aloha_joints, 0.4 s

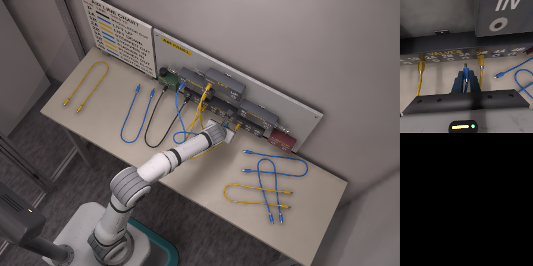R joints 17 18 101 22 30 -34, 668 -140 984, 57 2 -82, 3 -100 0, 13. Torso joints 371. Base. Camera 12 -357 2536, 35 17 -92, 53 -85 4
[0.293, 0.312, 1.757, 0.378, 0.524, -0.598, 0.12, 0.371, 0.000, 0.000, 0.000]

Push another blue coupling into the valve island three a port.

[0.291, 0.322, 1.758, 0.381, 0.510, -0.597, 0.00, 0.371, 0.000, 0.000, 0.000]
